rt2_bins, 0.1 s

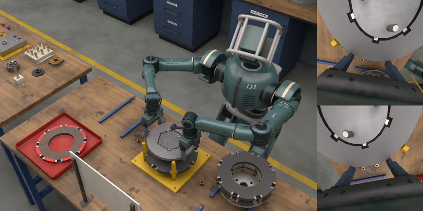R 469 -268 155, 0 -3 -100, 100 -1 0, 90. L 469 -29 153, -1 4 -100, -100 0 1, 90. Base. Camera 1388 624 1490, -54 -50 -68, -66 75 -3

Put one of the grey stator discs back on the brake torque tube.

0 128 128 118 128 128 128 49 128 128 118 128 128 128 49 128 128 128
